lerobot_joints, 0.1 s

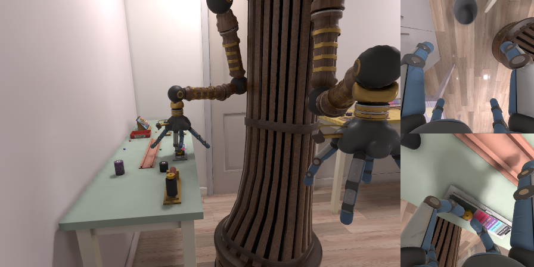R joints 4 -27 11 121 5 -94 132, 317 -335 36, 0 -1 -100, -82 -58 0, 26, tips 0 -23 163, 143 0 161, 0 23 163, -146 0 157. L joints 23 4 6 110 0 -114 61, 492 466 146, 0 0 -100, 0 -100 0, 195, tips 0 110 179, 110 0 179, 0 -110 179, -110 0 179. Torso joints 567. Base. Camera 1095 537 445, -70 -65 -27, -67 74 -4
{"right_j1.pos": 3.5, "right_j2.pos": -27.3, "right_j3.pos": 10.8, "right_j4.pos": 121.3, "right_j5.pos": 4.7, "right_j6.pos": -94.0, "right_j7.pos": 132.1, "right_grip.pos": 13, "right_thumb_x.pos": 0.0, "right_thumb_y.pos": -22.6, "right_thumb_z.pos": 163.1, "right_index_x.pos": 142.5, "right_index_y.pos": 0.1, "right_index_z.pos": 160.7, "right_middle_x.pos": 0.3, "right_middle_y.pos": 23.4, "right_middle_z.pos": 163.3, "right_ring_x.pos": -146.1, "right_ring_y.pos": -0.1, "right_ring_z.pos": 157.4, "left_j1.pos": 23.5, "left_j2.pos": 4.2, "left_j3.pos": 5.5, "left_j4.pos": 109.6, "left_j5.pos": -0.4, "left_j6.pos": -113.7, "left_j7.pos": 60.8, "left_grip.pos": 100, "left_thumb_x.pos": 0.0, "left_thumb_y.pos": 109.7, "left_thumb_z.pos": 178.8, "left_index_x.pos": 109.8, "left_index_y.pos": 0.0, "left_index_z.pos": 178.8, "left_middle_x.pos": 0.0, "left_middle_y.pos": -109.8, "left_middle_z.pos": 178.8, "left_ring_x.pos": -109.8, "left_ring_y.pos": 0.0, "left_ring_z.pos": 178.8, "t1.pos": 567.5, "forward.pos": 0.0, "left.pos": 0.0, "turn_left.pos": 0.0}

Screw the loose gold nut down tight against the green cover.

{"right_j1.pos": -3.7, "right_j2.pos": -28.0, "right_j3.pos": 15.1, "right_j4.pos": 121.1, "right_j5.pos": 6.8, "right_j6.pos": -93.7, "right_j7.pos": 109.7, "right_grip.pos": 14, "right_thumb_x.pos": 0.0, "right_thumb_y.pos": -22.8, "right_thumb_z.pos": 163.3, "right_index_x.pos": 145.5, "right_index_y.pos": 0.2, "right_index_z.pos": 157.9, "right_middle_x.pos": 0.5, "right_middle_y.pos": 23.6, "right_middle_z.pos": 163.1, "right_ring_x.pos": -146.3, "right_ring_y.pos": -0.1, "right_ring_z.pos": 157.4, "left_j1.pos": 23.5, "left_j2.pos": 4.2, "left_j3.pos": 5.5, "left_j4.pos": 109.6, "left_j5.pos": -0.4, "left_j6.pos": -113.7, "left_j7.pos": 60.8, "left_grip.pos": 100, "left_thumb_x.pos": 0.0, "left_thumb_y.pos": 109.7, "left_thumb_z.pos": 178.8, "left_index_x.pos": 109.8, "left_index_y.pos": 0.0, "left_index_z.pos": 178.8, "left_middle_x.pos": 0.0, "left_middle_y.pos": -109.8, "left_middle_z.pos": 178.8, "left_ring_x.pos": -109.8, "left_ring_y.pos": 0.0, "left_ring_z.pos": 178.8, "t1.pos": 567.4, "forward.pos": 0.0, "left.pos": 0.0, "turn_left.pos": 0.0}
